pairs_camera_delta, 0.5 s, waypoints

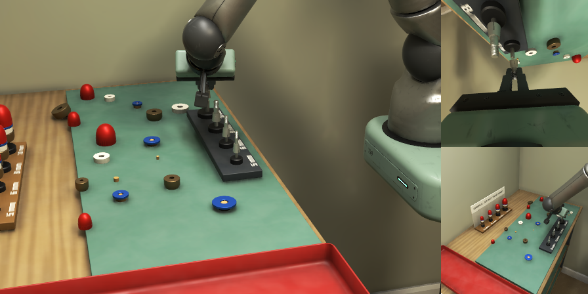R -30 -129 1436, -1 27 96, -100 2 -2, 10. Camera 1435, -1 -91 -41

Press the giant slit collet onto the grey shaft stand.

position x=+1 y=+4 z=+6 rotation rx=+3.5 ry=+0.6 rz=+0.1 grip=-10
